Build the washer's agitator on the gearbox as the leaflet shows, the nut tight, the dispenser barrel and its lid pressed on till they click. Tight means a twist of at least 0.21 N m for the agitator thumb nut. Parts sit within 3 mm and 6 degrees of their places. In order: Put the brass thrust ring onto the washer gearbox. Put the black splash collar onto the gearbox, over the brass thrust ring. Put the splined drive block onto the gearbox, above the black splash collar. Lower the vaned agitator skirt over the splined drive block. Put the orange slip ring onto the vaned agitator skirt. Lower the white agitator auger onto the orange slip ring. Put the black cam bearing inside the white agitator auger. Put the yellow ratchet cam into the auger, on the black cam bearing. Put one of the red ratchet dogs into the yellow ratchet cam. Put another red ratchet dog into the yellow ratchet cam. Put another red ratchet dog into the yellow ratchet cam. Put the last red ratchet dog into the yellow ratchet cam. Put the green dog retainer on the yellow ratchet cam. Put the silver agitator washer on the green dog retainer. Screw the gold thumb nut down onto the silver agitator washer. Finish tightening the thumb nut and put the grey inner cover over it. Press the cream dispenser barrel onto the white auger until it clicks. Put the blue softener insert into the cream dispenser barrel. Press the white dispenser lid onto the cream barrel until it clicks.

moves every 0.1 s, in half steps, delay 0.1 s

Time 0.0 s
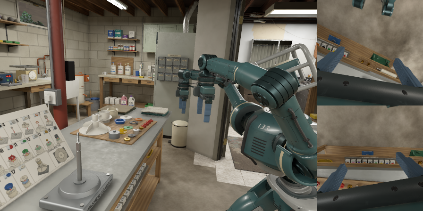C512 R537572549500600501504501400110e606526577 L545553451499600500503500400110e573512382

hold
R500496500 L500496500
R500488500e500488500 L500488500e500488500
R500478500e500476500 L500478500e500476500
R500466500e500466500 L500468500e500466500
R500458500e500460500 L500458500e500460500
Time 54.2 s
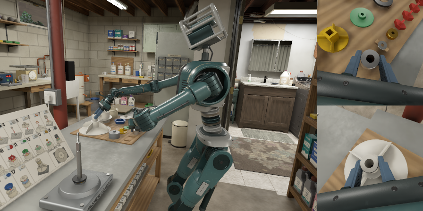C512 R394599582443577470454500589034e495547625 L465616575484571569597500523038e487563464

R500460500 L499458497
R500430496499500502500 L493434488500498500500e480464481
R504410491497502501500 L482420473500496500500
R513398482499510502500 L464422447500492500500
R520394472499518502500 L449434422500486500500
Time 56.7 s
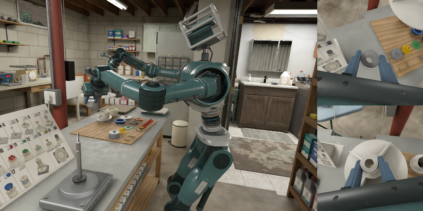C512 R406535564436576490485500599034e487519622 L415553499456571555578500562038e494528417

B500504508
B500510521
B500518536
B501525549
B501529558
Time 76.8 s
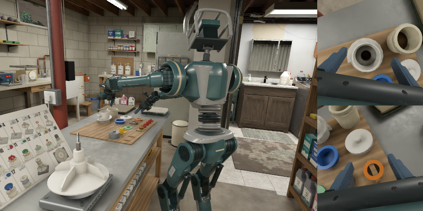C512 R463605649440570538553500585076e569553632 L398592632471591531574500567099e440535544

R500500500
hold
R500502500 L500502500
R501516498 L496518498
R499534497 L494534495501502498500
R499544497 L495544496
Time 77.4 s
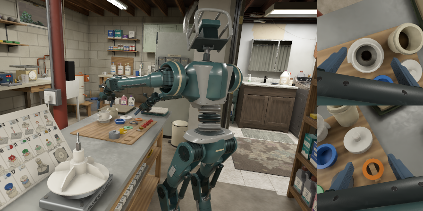C512 R463609649440571538553500585076e569555630 L398595632472591532574500567099e440536544

R499544497 L498542499
R500536500 L502536501
R502526501 L502526501
R501512498 L500514500
R501504498
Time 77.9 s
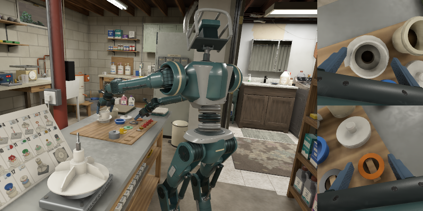C512 R463617648440570538553500585076e568559627 L398604632472591532575499567099e441540546

hold
hold
R500500500498500499460 L500500500500498500460
R500500500498500499460 L500500500500498500460
R500500500500500500460 L500500500500500500460
R500500500501500498460 L500500500500502500460
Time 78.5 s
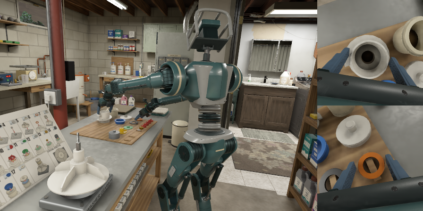C512 R463617648440571537553500585058e568559627 L398604632472591532574499567080e441540546

R500500500501500498460 L500500500500500500460
R500500500500500500490 L500500500500500500490
R500490500500500500490 L500490500500500500490
R499470502500500500490e504480515 L500470500500500500490
R502440501500498500500 L502442501500502500500
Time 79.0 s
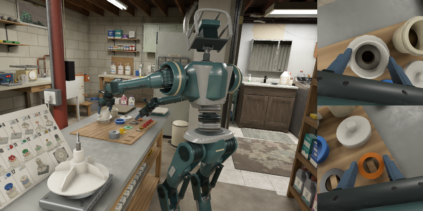C512 R463615648441571537553500585056e568557628 L398601632472591531574500567079e441539545

R507414499500496500500 L509418500500504500500
R516396494500488500500 L526404501500518500500
R527388491500480500500 L544398501500540500500
R532382489500474500500 L557396501500554500500
R535382488500472500500 L562394501501558498500
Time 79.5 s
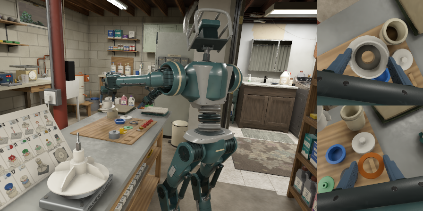C512 R468586646436571529541500591056e577544641 L406576632481591538589500545079e437529539

R535384488498472499500e546434538 L564394500501558498500e494460486
R535386488498472499500e541432531 L564392500500556500500e496458494
R529400490500476500500 L564392500500556500500
R521424493500482500500 L563394499500556500500
R512454494500490500500 L563396499501556498500
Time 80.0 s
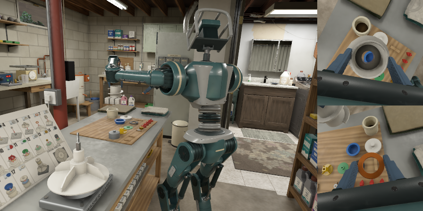C512 R477557643431571513518500598056e588529648 L425544631505591542599500488079e437519538

R505482498 L561398498501554498500
L553410497500546500500
R500500500 L539432497502534501500
L523460498502522501500
L509484500
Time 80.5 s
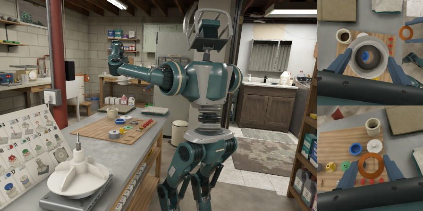C512 R477556643431571513518500598056e588528648 L436525631519591538590500456079e439511544

hold
hold
hold
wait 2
B499501504
B499503511
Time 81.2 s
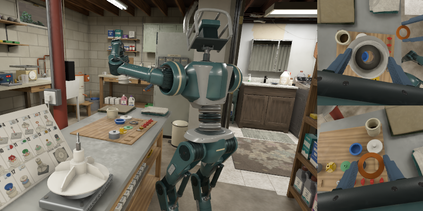C512 R477556643431571512517500599056e588528648 L436526630518591538590500457079e439511544

B498506520
B496508528
B495510535
B494511542
B493513548
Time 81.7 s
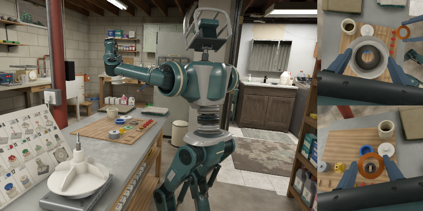C512 R460556625430571503504500600056e572528646 L421526607513591540595500469079e436511525

B493515555
B492517561
B491518566
B490519570
B489520574
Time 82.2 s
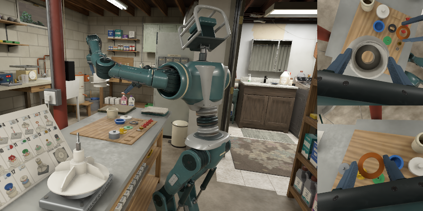C512 R438556591431571488482500598056e540528634 L404526565504591542600500490079e437511485

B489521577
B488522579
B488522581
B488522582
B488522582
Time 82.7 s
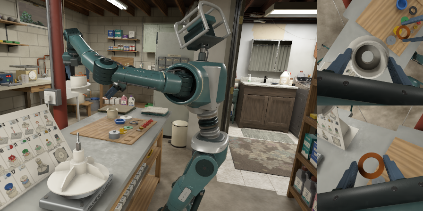C512 R421556537438571467453500588056e506528610 L397526502491590542598500521079e453511436

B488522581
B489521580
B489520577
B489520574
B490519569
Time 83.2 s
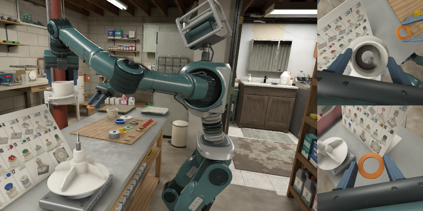C512 R422556482450571450429500571056e480528576 L408526441479590537587500549079e481511395

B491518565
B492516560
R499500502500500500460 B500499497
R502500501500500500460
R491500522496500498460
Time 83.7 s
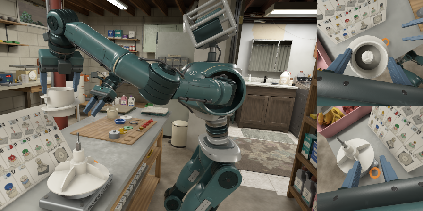C512 R425556464455571446423499564033e475528564 L416526422476590535582500557079e493511383

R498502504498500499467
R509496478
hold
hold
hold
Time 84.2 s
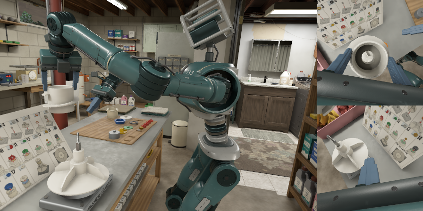C512 R425556465455571446423500564000e475528564 L415526424476591535582500557079e493511384

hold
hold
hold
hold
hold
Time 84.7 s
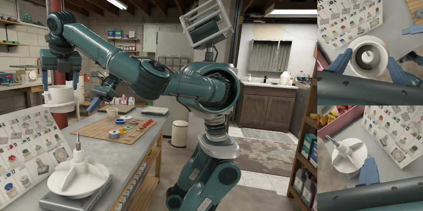C512 R425556465455571446423500564000e475528564 L416526423476591535582500557079e493511384

hold
hold
R504526495500496500540
R507558490500490500540
R512590484500484500540
R517610479500480500540
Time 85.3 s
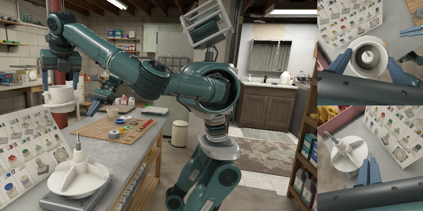C512 R426565463458571444420500560012e475534564 L416526423476591535582500557079e493511384

R518620477499480502540
R518622477499480502540
R516622481500482500540
R511614486498484499533
R508592493
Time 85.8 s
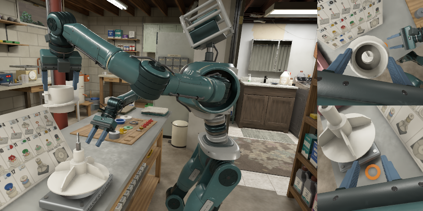C512 R431598457469571437410500544057e479551559 L416526423476591535582500557079e493511384

R503564499e509524486
R501532498
R500510500
hold
hold
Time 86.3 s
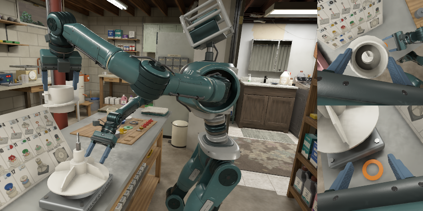C512 R431610457471571435409500542076e481555557 L416526423476591535582500557079e493510384

hold
hold
R503516499502500501500
R504534497
R504544497
R503542499
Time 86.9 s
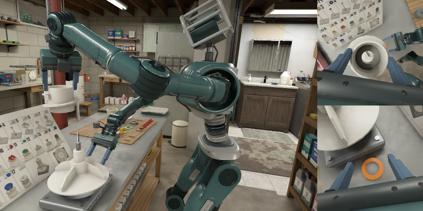C512 R431615456470571436409500542076e482557555 L416526423476591535582500557079e493510384

R502536501
R499526502
R500514500
R500504500
hold
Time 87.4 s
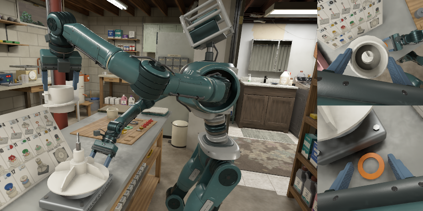C512 R432621457470571436409500542076e483560554 L416525423476591535582500557079e493510384

hold
R500502500500500500460
R500502500500500500460
R497502501502500501460
R497502501502500501460
R497502501502500501490
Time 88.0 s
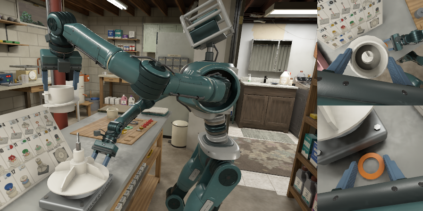C512 R432622456471571436409500541057e483560554 L416525423476591535582500557079e493510384

R499502502500500500490
R500490500500500500490
R500470500
R497436501499502502500
R497408505500504500500
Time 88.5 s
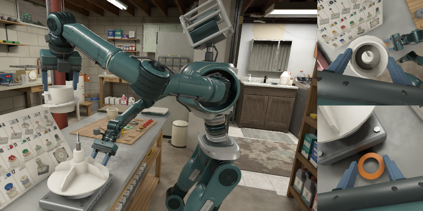C512 R432617457471571436409500542056e482557556 L416526423476591535582500557079e493511384

R493388510500508500500
R489380517500512500500e479442530
R485376522500516500500e481438526
R485374522500518500500e485438522
R485374522500518500500
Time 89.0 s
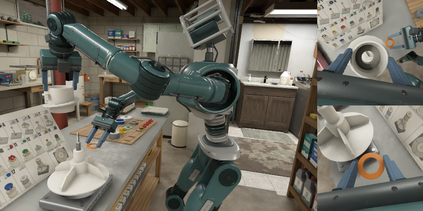C512 R429585461463571440414499552056e477542564 L416525423476591535582500557079e493510384

R487378523500516500500
R489394519501514498500
R491420514500510500500
R494452508500506500500
R496480505
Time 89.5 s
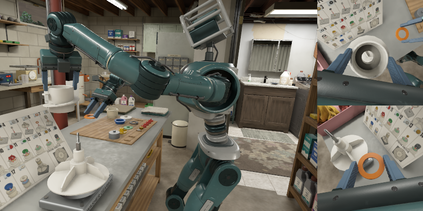C512 R426557466456571445422499562056e475529566 L416526423476591535582500557079e493510383

hold
hold
B499501505
B498505519
B496511536
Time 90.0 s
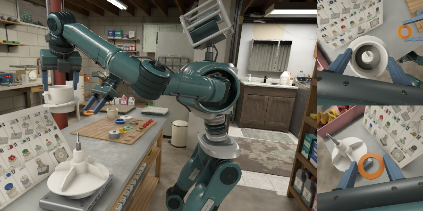C512 R426556464456571445421500562056e474529563 L417526421475591534581500558079e496510381

B494515549
B493516552
B494513545
B496508529
B498503511
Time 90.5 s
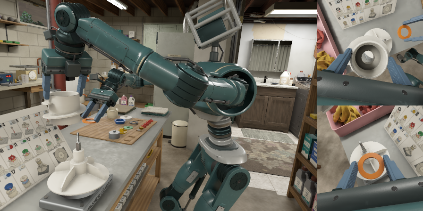C512 R436556434466571438412499547056e467529540 L435526389469590530570500571079e518511364

hold
hold
hold
hold
hold
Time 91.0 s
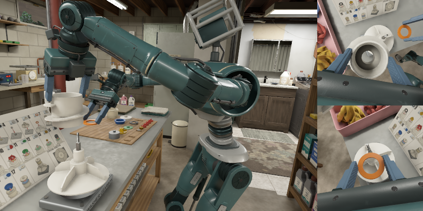C512 R437556433467571438412500547056e467529540 L435526389470591530570500572079e518510365

hold
R492500480
R482502460
R476502448
R474502448
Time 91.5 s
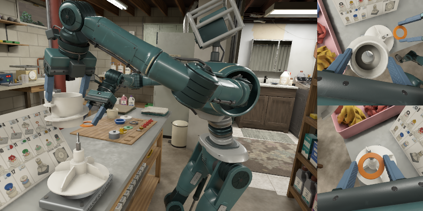C512 R434557426467571438411500547056e467529532 L435526389469591530570500572079e519510365

R477506456
R483514465
R491528482
R498542495
R500560500
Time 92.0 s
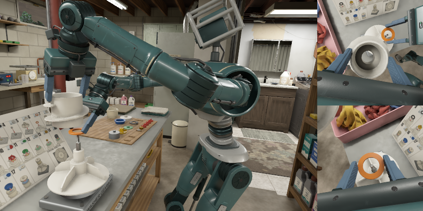C512 R430563418467571438412500547056e468531523 L435526389469591530570500572079e519510365

R500570500
R500562500498500499500
R502546501
R501532503
R499526502
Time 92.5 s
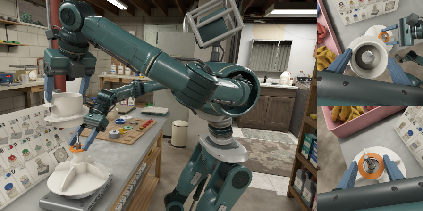C512 R430578418467571437412500547056e470539524 L435526389469591530570500572079e519510365

R500514500
hold
hold
R500500500
R500502500
R500516500
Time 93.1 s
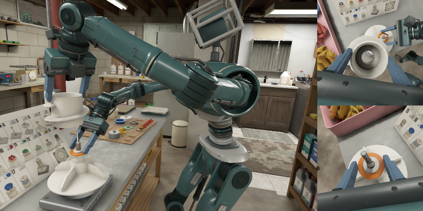C512 R430580418467571437412500547056e470540524 L435526389470591530570500572079e519510365

R500528500
R500530500
R500524500
R502520501
R502518501
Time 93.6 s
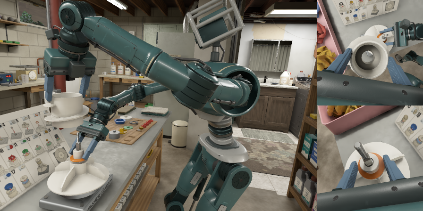C512 R430587418467571437412500547056e471544523 L435526389470591530570500572079e519510365

R500512500
hold
hold
R500502500
R500500500500500500514
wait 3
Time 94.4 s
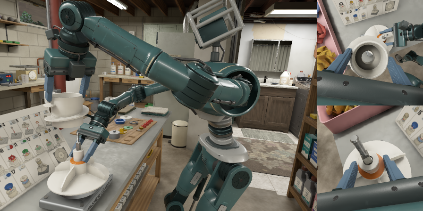C512 R430588418467570437412500547056e471544523 L435526389470591530570500572079e519510365

hold
hold
R502496501 L497500501
R504480506 L479512503500498500500
R505460513502500501500 L457528506500496500500
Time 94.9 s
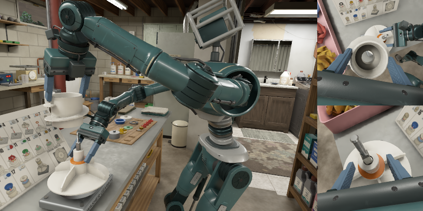C512 R430586418467570437412500547070e471544524 L433527389469591529569500572079e517511366

R504440524506500496500 L432544512500494500500
R502430541512500493460 L421550513500494500500
R503434572529500485460 L430546511500494500500
R503446604544498477460 L449532509
R505448618551498473460 L474514503499498502500
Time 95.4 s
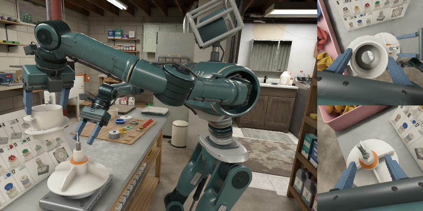C512 R431571431473582450412499547054e467530531 L417538391469591528566499575079e505512378

R506450621551498473460 L493504501
R504450620551498473460
R503452613548500474500
R503460590537500478500
R503470563528500484500
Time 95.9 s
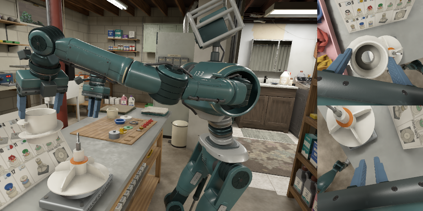C512 R432556464497600493411500545005e467515534 L415539392468591528566500575079e504512379

R501486534515500492500
R501496512
hold
R500500500502500501500
hold
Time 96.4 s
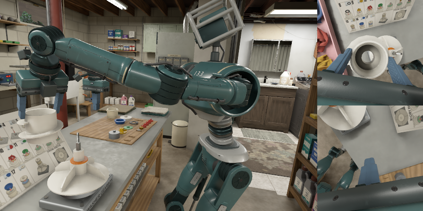C512 R432554469500600500411500545000e467513533 L415539392468591528566500575079e504512379

L503498504
L513500524
L523502549
L532502567
L539504575
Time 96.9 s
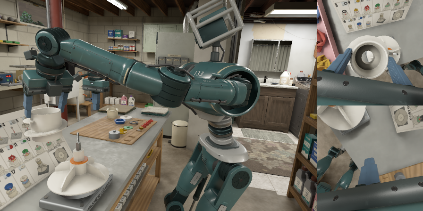C512 R432554468500600500411500545000e467513533 L419540401468591528566500575079e507515375

L541504580
L539504576
L532508562
L523512544501502498500
L513524524
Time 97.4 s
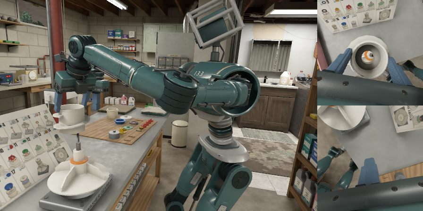C512 R432554469500600500411500545000e467513533 L428541418468591528566500575079e510517372

L505540509
L500560500
L499570497
L501564498
L500546500
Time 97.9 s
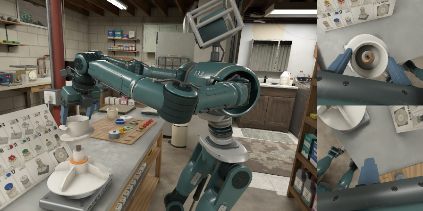C512 R432554468500600500411500545000e467513533 L429556420469591528566499575079e511524370

L502534501
L502526501
L500514500
hold
L500498500
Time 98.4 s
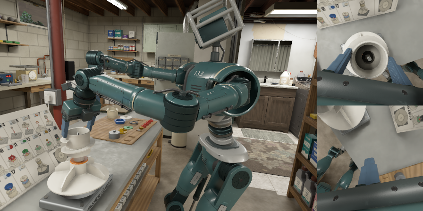C512 R432554468500600500411500545000e467513533 L429563420469591528566500575079e512527370

hold
L500500500
L500508500
L500518500
L500522500
L501520498
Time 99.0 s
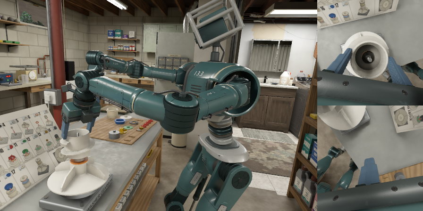C512 R432554468500600500411500545000e467513533 L429566420469591528566499575079e512529370

L499520497
L498520499
L500512500
hold
hold
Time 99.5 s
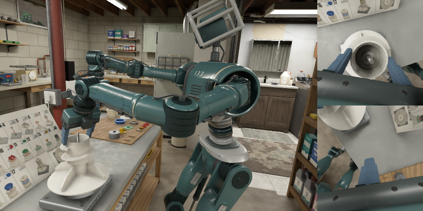C512 R433554469500600500411500545000e467513533 L429570420468590528566500575079e512530370

L500506500498500499500
hold
hold
L498502499
L498500499500500500514
hold
